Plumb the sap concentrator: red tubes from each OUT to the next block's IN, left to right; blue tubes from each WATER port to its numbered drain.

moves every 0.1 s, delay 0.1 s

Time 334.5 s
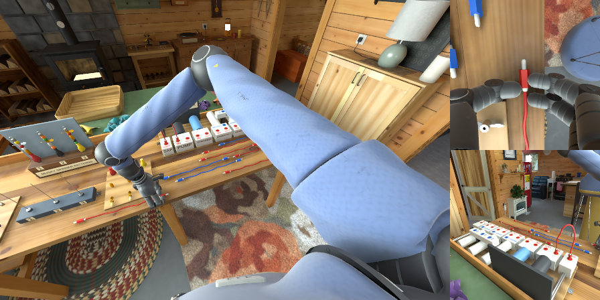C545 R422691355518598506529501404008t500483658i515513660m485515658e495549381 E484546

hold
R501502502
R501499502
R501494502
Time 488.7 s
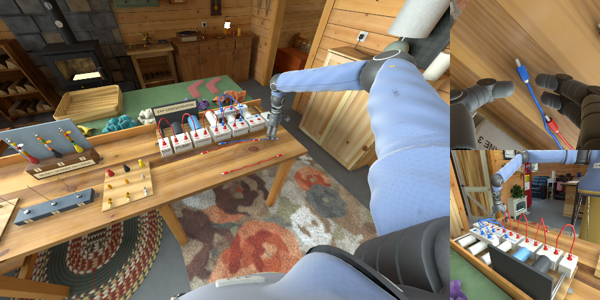C545 R581683460511599499460503408033t500474658i515523660m485535661e619551378 E484546

R491499501497472495500t500502498i500496498m500496498
R494501501498479496500t500499500i500499500m500498499
R497502501499489498500t500502500m500490499
Rt500501500i500498500m500496499
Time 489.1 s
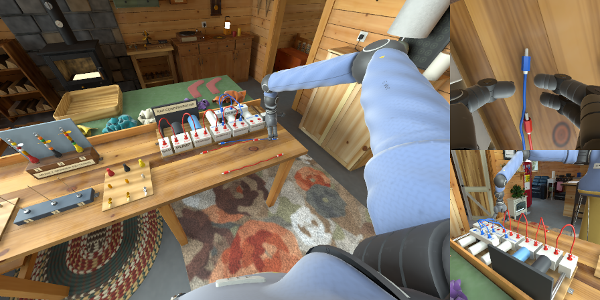C545 R578681460519598502502501400029t500475658i515521659m485533660e612546381 E484546

Rt500511495i500491496m500490496
R501503502500500500500t500501501i500501501m500495500
Rt500495501i500507501m500499501
R503507501500502500500t500492503
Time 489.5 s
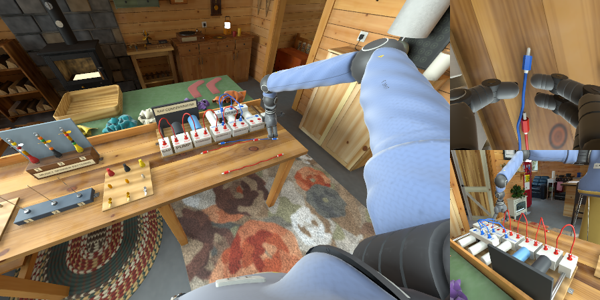C545 R577681460519598502505501400017t500481656i515516658m485524658e612546381 E484546

R507511501500505500500t500495501
R511517501500507500500
R512521501500508501500
R509521501
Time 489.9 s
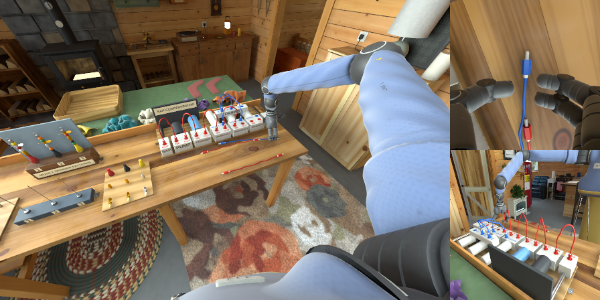C545 R580685460520598501499501400030t500473659i515525660m485525660e612548381 E484546

R505516502500502500500t500506500i500497500m500497500
R502512501t500513500i500489500m500489500
R501509501i500488500m500488500
Rt500500499i500499499m500499500e505499498
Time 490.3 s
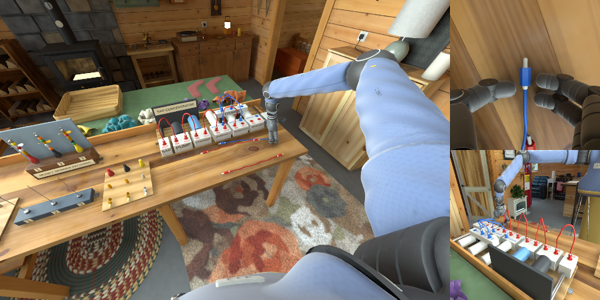C545 R582691460519598500494501400021t500478659i515522660m485522659e612553381 E484546

Rt500505496i500496497m500496499
Rt500507495i500495497m500496498
Rt500509496m500494499
Rt500507497i500494498m500495499
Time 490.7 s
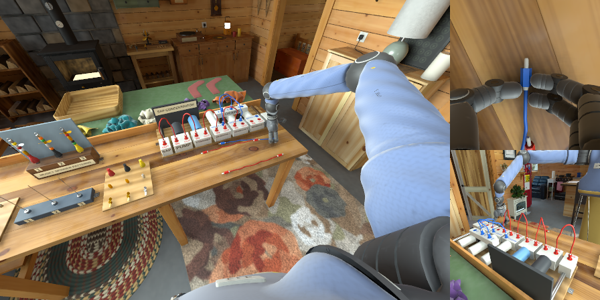C545 R582692460519598500494501400007t500485656i515516658m485515657e612554382 E484546

Rt500508496i500493497m500494498
Rt500508496i500492497m500494498
Rt500509495i500491497m500493498
Ri500490497
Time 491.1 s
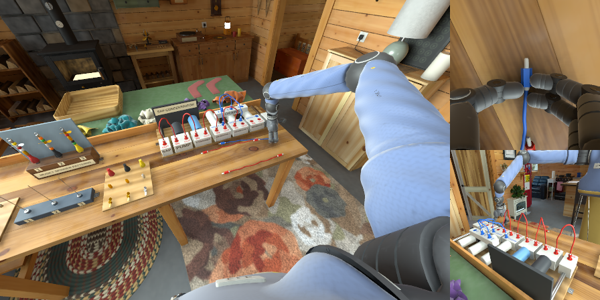C545 R582692460519598500494501400005t500487657i515516659m485513657e612554382 E484546

Rt500510494i500490496m500493498
Rt500511493i500489495m500492497
hold
Rt500510495i500490496m500494498
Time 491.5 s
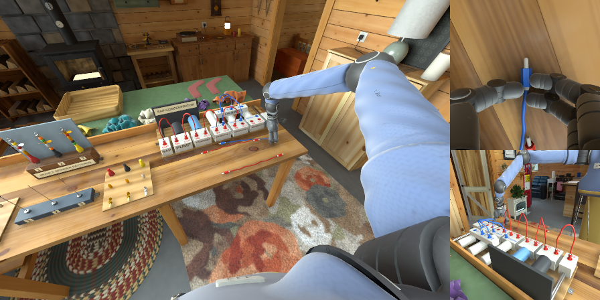C545 R582692460519598500494501400004t500487657i515515659m485512657e612554382 E484546

Rt500509496i500491497m500495499
Rt500508496i500492497m500496499
Rt500507496i500493497m500497499
Rt500505497i500494498m500497500
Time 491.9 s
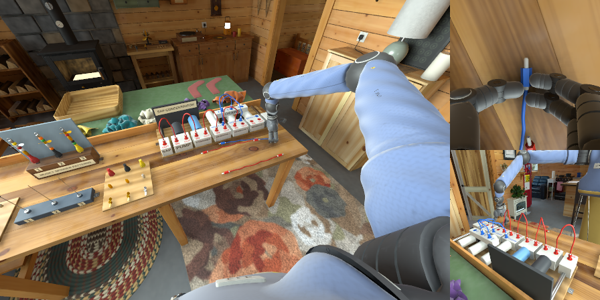C545 R582691460519598500494501400004t500487658i515515660m485512658e612554382 E484546

Rt500504498i500495498m500499500
R501503501
R501501501t500503498
R501495501i500496498m500499500
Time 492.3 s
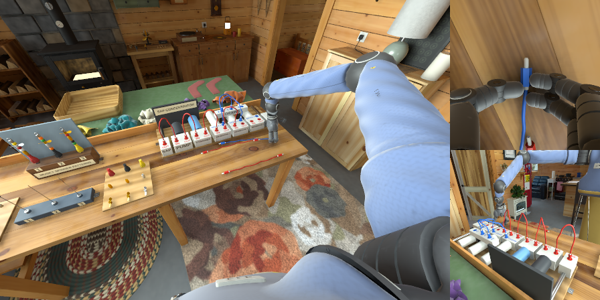C545 R582691460519598500494501400005t500487658i515515660m485512659e612554382 E484546

R501488501t500504498m500498500
R500480501502500503500t500509495i500492496m500494497
R500475500504499506500t500510494i500491496m500493496
R501472498507499511500t500511494i500490496m500492496e548475473
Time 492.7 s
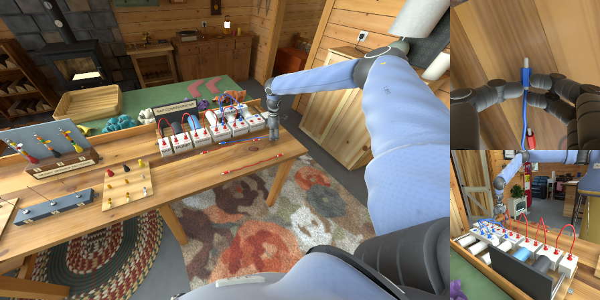C546 R582684459516599502494503400004t500487658i515515660m485512659e616551379 E484546

R500472498510499516500t500511493i500489495e559478464
R499475498512498519500t500513492i500487494m500491495
R499480498513498520500t500516490i500485493m500489494
R499483499514498521500t500518488i500483491m500487493
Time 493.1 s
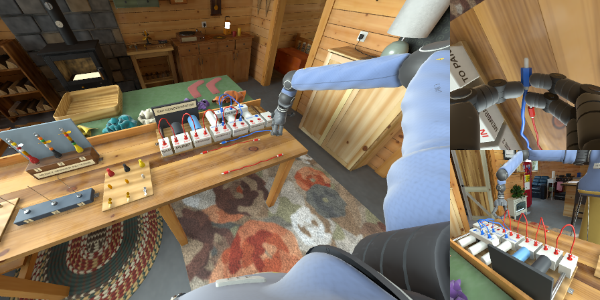C545 R581672459495598518495518402003t500487659i515515660m485511659e637544366 E484546

R499485500515498523500t500520486i500481490m500486492
R500484500516498525500t500521485i500479489m500485491
R500482500516497526500t500521484
R499479499518497527500
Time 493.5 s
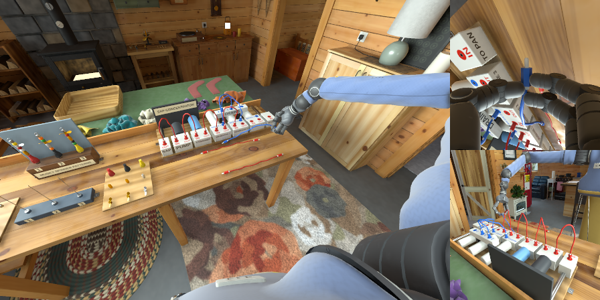C545 R579663460465585538488537408001t500488659i515515660m485509659e661550346 E484546

R498478499520497529500
R498476499520497529500
R497475501519497528500
R496475502519498528500e511512481
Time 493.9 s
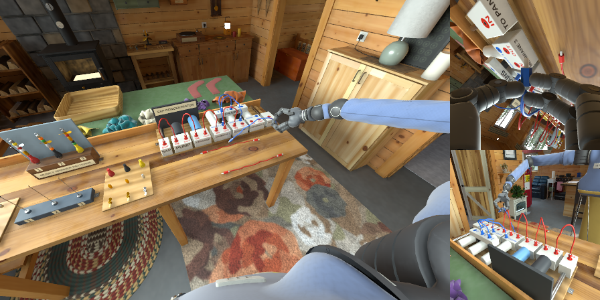C545 R577650460436553555474553419001t500488659i515515660m485509659e675559326 E484546

R496475503519498527500
R495473504518498526500
R494472505518497526500
R494471505518497526500
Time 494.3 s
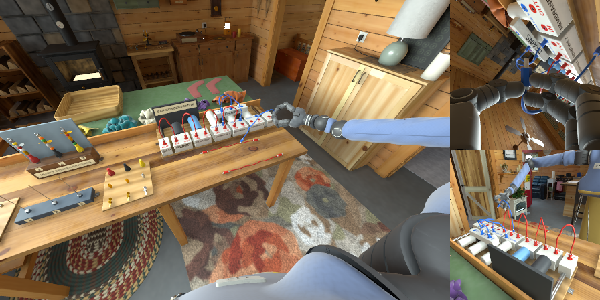C545 R575636461422512562455560433001t500488659i515515660m485509659e676565325 E484546

R492470505518498526500
R489469508519498527500
R484470511519498528500e460545540
R479480516515498524500e458548536
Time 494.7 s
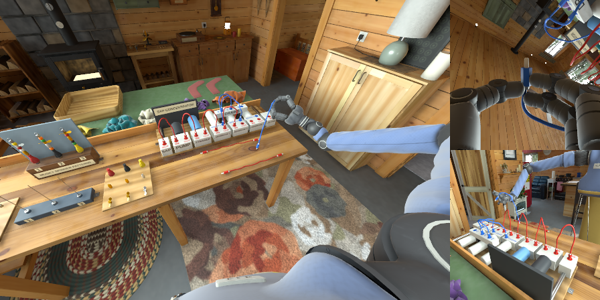C545 R570620463424468556437556446001t500488659i515515660m485509659e667578335 E484546

R476493522509498518500e462548525
R479511529499499509500e474532515
R482526534488499501500
R487536535478498495500
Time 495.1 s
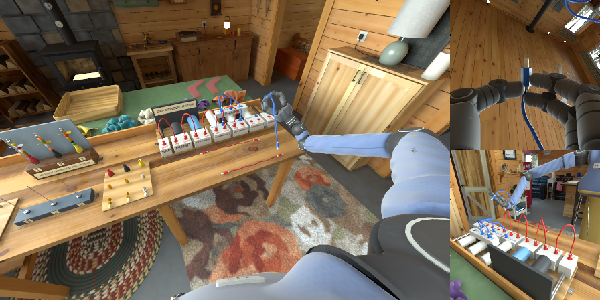C545 R562618472430451552428546448001t500488659i515515660m485508659e651597346 E484546

R493543534472498492500
R498548534467497489500
R500551536463496486500e512458503
R502549536463497486500e504458510
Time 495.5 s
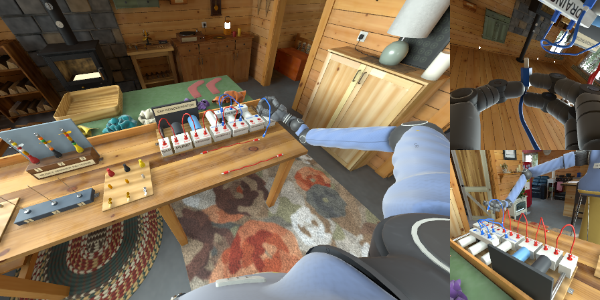C545 R558636487424482562435528429001t500488659i515515660m485508658e651592349 E484546

R502545535466497487500
R502536531473498489500
R502527526480499492500
R502517518487500495500
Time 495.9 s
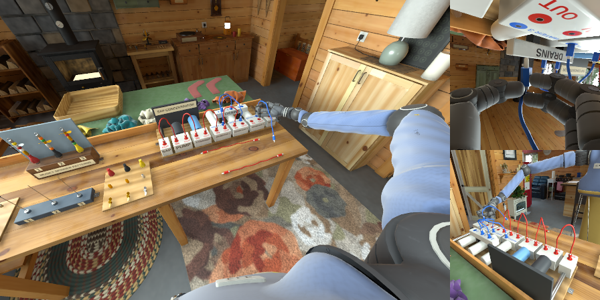C545 R559653500421520558441504419001t500488659i515515660m485508658e647582356 E484546

R501509511493500497500
hold
hold
R500501502500500499500
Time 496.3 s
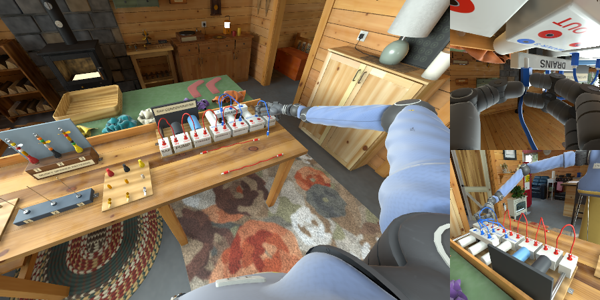C545 R559656502422527556442499419001t500488659i515515661m485508658e643580359 E484546

hold
R500503502
hold
hold
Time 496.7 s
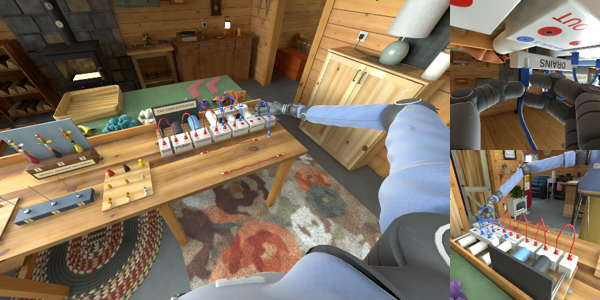C545 R559656503422528556442499419001t500488659i515515660m485508658e644579359 E484546

hold
hold
hold
hold
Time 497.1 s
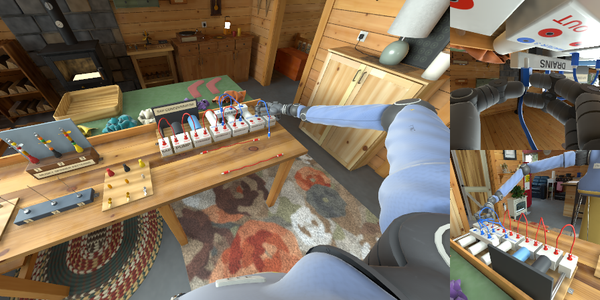C545 R559656503422528556442499419001t500488659i515515660m485508658e643579359 E484546

hold
hold
hold
hold
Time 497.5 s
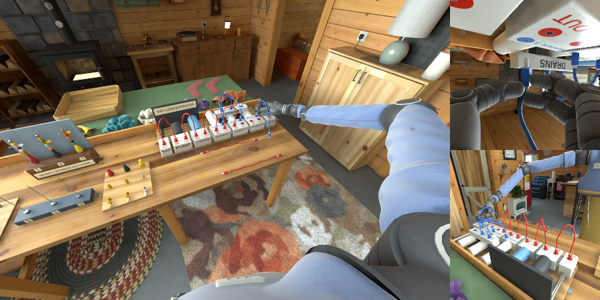C545 R559656503422528556442499419001t500488659i515515660m485508658e643579359 E484546

R501505502500500504500
R503507502501501507500
R505510503502501509500
R505512503502501510500t500520486i500480490m500487493
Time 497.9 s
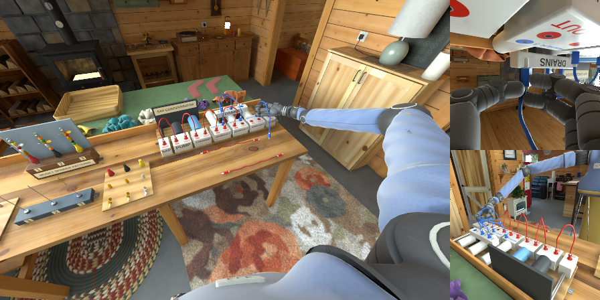C545 R559657503421522557441497419001t500488659i515515661m485508658e643583359 E484546

R503515502502500507500t500518487i500482491m500489494
R502514502t500520485i500480489m500487492
R500511502t500523483i500478488m500485491
R500510501t500520486i500481490m500488493
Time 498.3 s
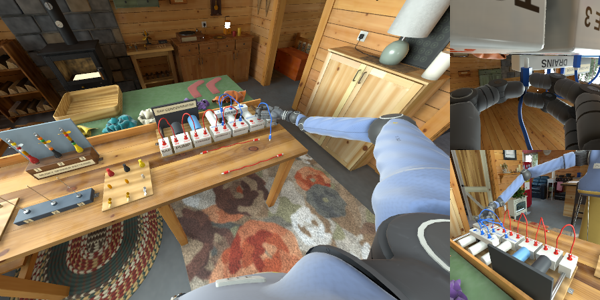C545 R560661503419515557442494419001t500488660i515515661m485508659e640592358 E484546

R501508500t500517489i500483492m500490495
R501506501t500514491i500486494m500493496
Rt500516489i500484492m500491495
Rt500519487i500482491m500489493
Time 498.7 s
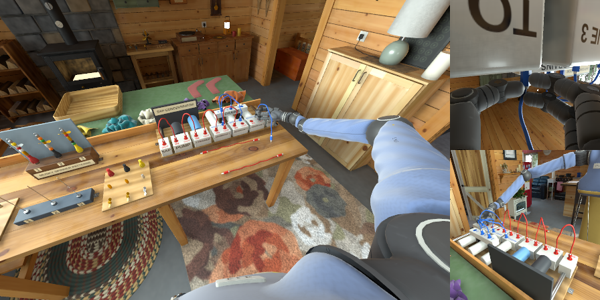C545 R560663503419514557442494419001t500487660i515514661m485509659e639594359 E484546

Rt500521485i500481489m500487492
Rt500523483i500479488m500485491
Rt500523482i500478487m500484490
hold
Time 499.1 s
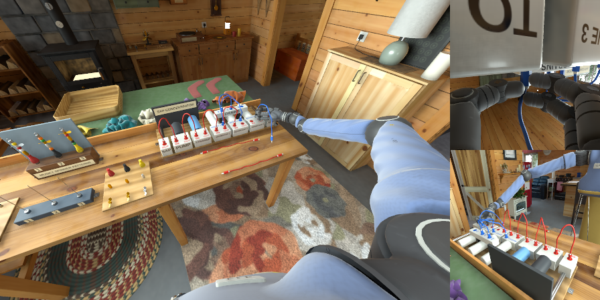C545 R560663504419514557442494419001t500488660i515515661m485508659e639594359 E484546

R501506501
R501507501
R501509502
R500512502
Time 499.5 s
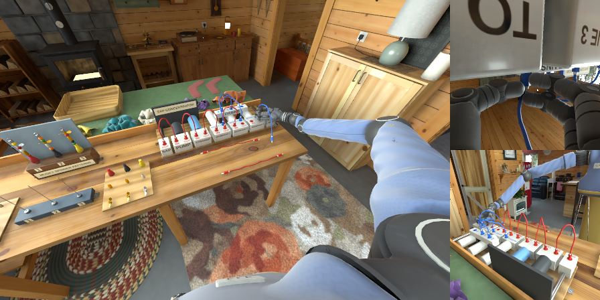C545 R560663504419514557442494419001t500488660i515514661m485508659e639595359 E484546

R500514501
R500514501
R500517501
R501518502
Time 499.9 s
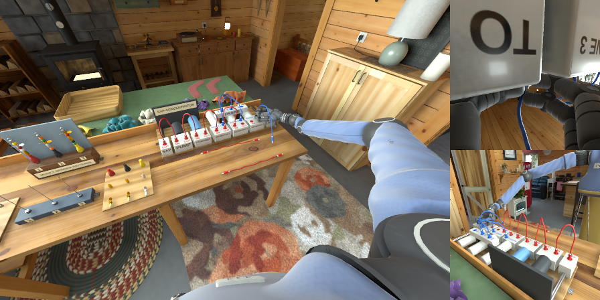C545 R561665504419514557442495419001t500488660i515514661m485508659e638597361 E484546

R500519502
hold
hold
R501509502
